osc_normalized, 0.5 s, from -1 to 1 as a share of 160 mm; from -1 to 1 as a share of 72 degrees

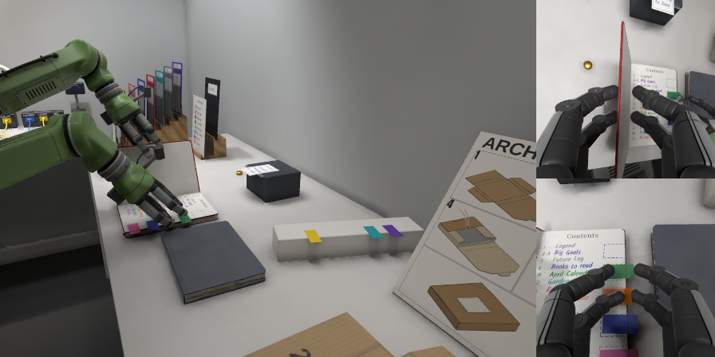R 494 -110 38, 62 -17 -76, -27 -96 -1, 22, tips 18 -20 147, 18 18 147, -18 13 145, -18 -9 142. L 544 75 137, 40 -36 -84, -24 -93 28, 15, tips 18 15 147, 18 -15 146, -18 -15 146, -18 15 146. Base. Camera 170 -739 379, 65 67 -35, 72 -69 2

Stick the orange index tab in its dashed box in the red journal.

[-0.022, -0.048, 0.001, 0.000, 0.000, 0.000, 0.45, 0.000, 0.000, 0.000, 0.000, -0.007, -0.001, 0.000, 0.010, 0.004, 0.000, -0.099, 0.016, -0.002, -0.002, 0.001, 0.000, 0.000, 0.000, 0.77, 0.000, 0.000, 0.000, 0.000, 0.000, 0.000, 0.000, 0.000, 0.000, 0.000, 0.000, 0.000, 0.000, 0.000, 0.000]
